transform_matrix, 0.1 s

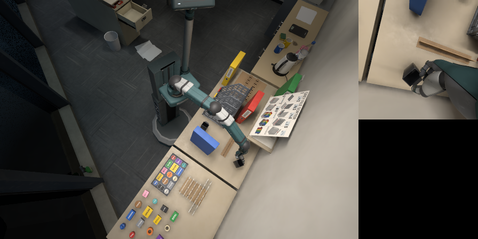R 807 136 922, 82 -4 -57, -56 17 -81, 17, tips 16 43 124, 23 74 98, 4 76 104. Base. Camera 616 -417 2286, -28 24 -93, 59 81 3
matrix: -0.131 -0.557 0.820 0.807 -0.985 0.170 -0.041 0.136 -0.116 -0.813 -0.571 0.922; gripper: 0.017; thumb: 0.016 0.043 0.124; index: 0.023 0.074 0.098; middle: 0.004 0.076 0.104
base: 0.000 0.000 0.000

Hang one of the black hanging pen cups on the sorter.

matrix: -0.122 -0.559 0.820 0.806 -0.986 0.165 -0.034 0.136 -0.116 -0.813 -0.571 0.912; thumb: 0.016 0.042 0.124; index: 0.023 0.075 0.098
